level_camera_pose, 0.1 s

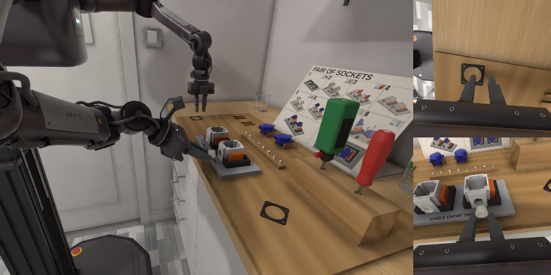R 9 271 488, 80 55 25, 28 3 -96, 21. L -16 268 912, 0 100 0, 93 0 38, 23. Base. Camera 317, 2 41 91, 100 -5 0
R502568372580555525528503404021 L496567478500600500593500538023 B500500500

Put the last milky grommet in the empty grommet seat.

R503569373580554526530501405000
